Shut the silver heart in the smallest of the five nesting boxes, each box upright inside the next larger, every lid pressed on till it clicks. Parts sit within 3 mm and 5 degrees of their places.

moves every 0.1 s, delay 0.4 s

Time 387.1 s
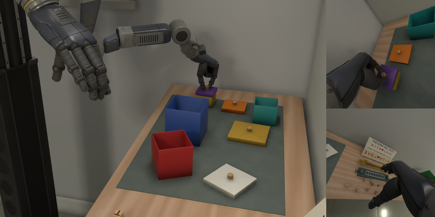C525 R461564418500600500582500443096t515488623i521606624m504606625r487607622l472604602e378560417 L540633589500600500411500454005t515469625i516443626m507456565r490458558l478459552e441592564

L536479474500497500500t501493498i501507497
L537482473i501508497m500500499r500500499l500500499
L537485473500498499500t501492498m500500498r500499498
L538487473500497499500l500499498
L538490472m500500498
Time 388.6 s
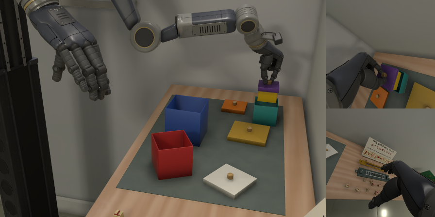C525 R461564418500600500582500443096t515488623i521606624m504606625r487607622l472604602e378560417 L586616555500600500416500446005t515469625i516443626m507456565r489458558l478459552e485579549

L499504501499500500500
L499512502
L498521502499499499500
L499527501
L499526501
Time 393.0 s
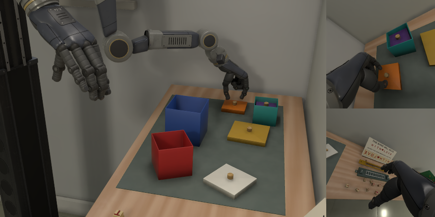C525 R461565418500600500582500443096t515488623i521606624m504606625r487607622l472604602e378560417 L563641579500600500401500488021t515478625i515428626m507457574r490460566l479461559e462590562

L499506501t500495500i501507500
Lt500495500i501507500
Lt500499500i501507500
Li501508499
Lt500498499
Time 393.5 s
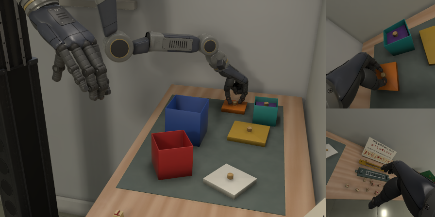C525 R461565418500600500582500443096t515488623i521606624m504606625r487607622l472604602e378560417 L564646579500600500401500488008t515470625i515438626m507457574r490460566l479461559e462590562

Lt500492498i501507498m500500499r500500499
L499500500t500489497i501509497m500500497r500500497l500500498
L498495500l501500497
L499488500m500500497r500500497
L502476499t501491498m500500497r500500497l501499497
L504465496m500500497
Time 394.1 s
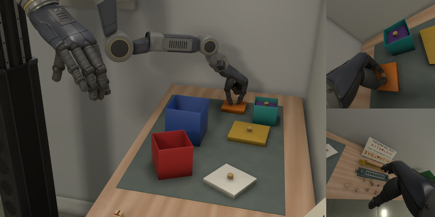C525 R461565418500600500582500443096t515488623i521606624m504606625r487607622l472604602e378560417 L564646579500600500401500488004t515469625i516442626m507457573r490460566l479461559e462590562

L508459491m500500497r500500497l500500498
L512457486m500500497r500499497l500499498
L519461479500499500500
L524468474500498500500m500499498r500499498
L528479469500498500500
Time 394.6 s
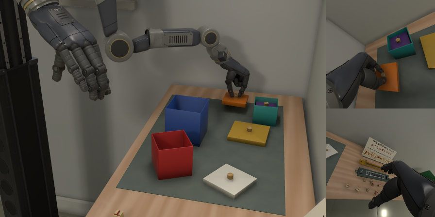C525 R461564418500600500582500443096t515488623i521606624m504606625r487607622l472604602e378560417 L565634577500600500401500488004t515468625i516442626m507457569r490460561l479460555e464590561

L529491467500498500500
L525505471500498500500
L519515479
L510517489t502491498m500500499r500499499l500499499
L503513496
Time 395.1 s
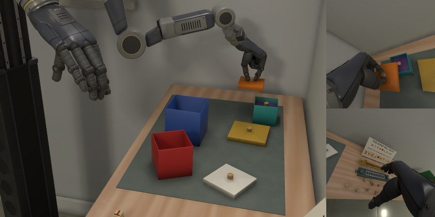C525 R461565418500600500582500443096t515488623i521606624m504606625r487607622l472604602e378560417 L578618563500600500401500485004t515468625i516442626m507456565r490459558l479459553e478584556

L500506500
hold
hold
hold
L500505500
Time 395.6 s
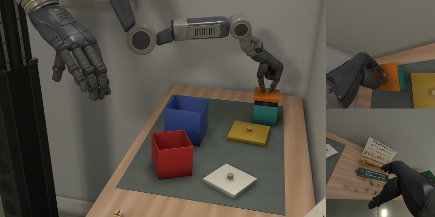C525 R461564418500600500582500443096t515488623i521606624m504606625r487607622l472604602e378560417 L585625555499600500401500484004t516468625i516442626m507455565r490458557l478459552e482582554

L500511500
L500511501
L499509501
hold
L499501501
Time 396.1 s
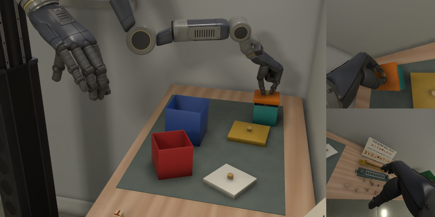C525 R461565418500600500582500443096t515488623i521606624m504606625r487607622l472604602e378560417 L586627555500600500401500484004t516468625i516442626m507455565r490458557l478458552e482582555

hold
L499499500500501500500
L499499500
hold
L499500501
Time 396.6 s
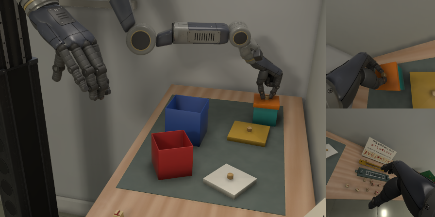C525 R461564418500600500582500443096t515488623i521606624m504606625r487607622l472604602e378560417 L586630555500600500401500484004t516468625i516442626m507455565r490458557l478458552e482582555

L499504501
L499509501t500491498
L499511501
L498513500
L498514500
hold
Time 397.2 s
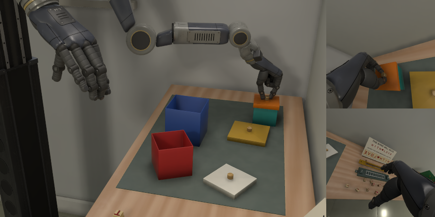C525 R461564418500600500582500443096t515488623i521606624m504606625r487607622l472604602e378560417 L586631555500600500401500485004t516468625i516443626m507455565r490458557l478458552e482582555

L498508501
L498503501
L498499501
L498496500
L498492500
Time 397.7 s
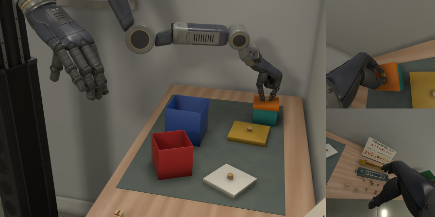C525 R460565418500600500582500443096t515488623i521606624m504606625r487607622l472604602e378560417 L586632555501600500401501485004t515469625i516443626m507455565r490458557l478458552e482582555

L499489501t500492497
Lt500493498i501507498m500500501r500500501l500501501
Lm500500502r500500502l500501502
hold
Lm500501502
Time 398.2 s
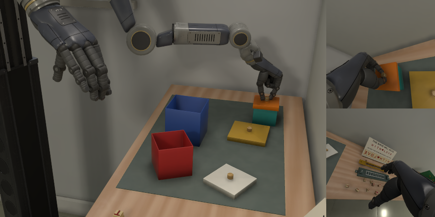C525 R461565418500600500582500443096t515488623i521606624m504606625r487607622l472604602e378560417 L586630555500600500401500485004t515468625i516443626m507455565r490458557l478458552e482582555

L499498500r500501501l501500501
hold
hold
hold
L499498500
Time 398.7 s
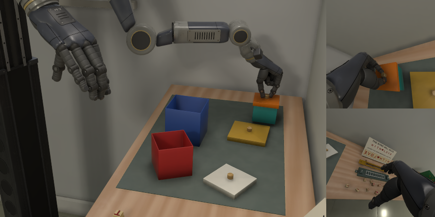C525 R461564418500600500582500443096t515488623i521606624m504606625r487607622l472604602e378560417 L586629555500600500401500485004t515469625i516442626m507456567r490458559l478459554e482582555

L498493499
L495486497500501500500
L486478489499505500500
L476472480500509500500
L469471473500512500500t501492498i501509497
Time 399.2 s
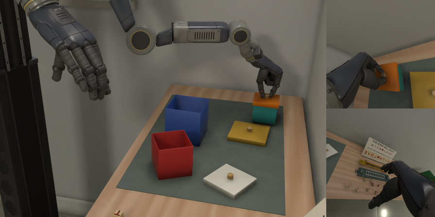C525 R461564418500600500582500443096t515488623i521606624m504606625r487607622l472604602e378560417 L586628555500600500401500485004t515469625i516442626m507457567r490459560l479459554e481582555

L465472469500513500500t501491498m500499499r499499499l500500499
L463474467500514500500i502510497r499499498
L462476467500514501500m500499498l500500498
L461478467499514501500
L461479466499515501500r500499499
